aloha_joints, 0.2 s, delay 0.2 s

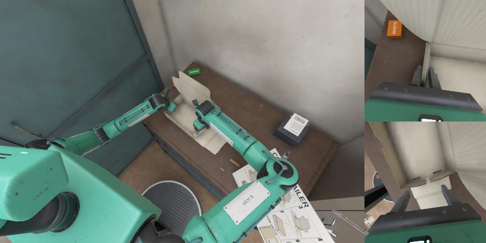R joints 71 27 -91 95 72 -76 -1, 571 -64 114, 2 9 -100, 94 -35 -1, 84. L joints 24 23 -35 95 16 -70 21, 663 185 55, 56 -7 -82, -24 -97 -8, 19. Torso joints 806. Base. Camera 223 -278 1004, 32 34 -88, 51 -85 -14
[0.412, 0.409, -0.606, 1.662, 0.287, -1.229, 0.360, 0.17, 1.230, 0.479, -1.588, 1.656, 1.261, -1.333, -0.012, 0.76, 0.806, 0.000, 0.000, 0.000]

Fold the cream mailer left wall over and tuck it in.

[0.395, 0.409, -0.612, 1.659, 0.267, -1.196, 0.362, 0.10, 1.218, 0.564, -1.546, 1.732, 1.252, -1.371, 0.266, 0.74, 0.805, 0.000, 0.000, 0.000]
